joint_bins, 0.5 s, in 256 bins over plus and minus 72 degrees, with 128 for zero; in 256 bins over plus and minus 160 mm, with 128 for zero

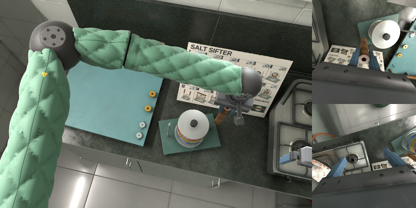R joints 102 82 -102 131 -89 89 -131, 548 -424 304, 0 0 -100, 0 100 0, 110. L joints 102 12 -106 99 100 -75 82, 688 -169 276, -1 0 -100, 5 100 0, 25. Torso joints 803. Camera 333 3 1088, 37 9 -93, 24 -97 0

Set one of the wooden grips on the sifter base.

128 128 128 128 128 128 128 255 119 125 120 125 118 137 130 0 127
